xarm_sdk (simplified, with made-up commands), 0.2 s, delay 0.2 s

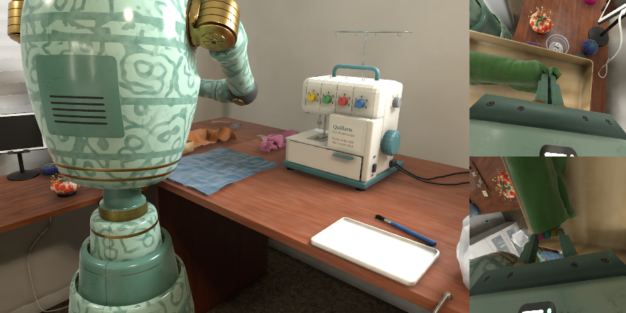R 344 59 69, -45 30 -84, 70 -47 -54, 39. L 448 208 71, -52 35 -78, 56 83 0, 3. Base. Camera -861 -448 416, 94 16 -31, 17 -98 0
right.set_servo_cartesian([343.8, 58.6, 69.3, -147.4, 0.0, 55.7])
right.set_gripper_position(302)
left.set_servo_cartesian([448.3, 208.4, 71.5, -179.8, -38.9, 145.6])
left.set_gripper_position(25)
base.move(0.0, 0.0, 0.0)

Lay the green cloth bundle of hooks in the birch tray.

right.set_servo_cartesian([363.7, 44.8, 49.4, -149.2, 0.0, 55.7])
right.set_gripper_position(273)
left.set_servo_cartesian([468.5, 193.9, 51.6, -179.8, -38.1, 145.5])
left.set_gripper_position(35)
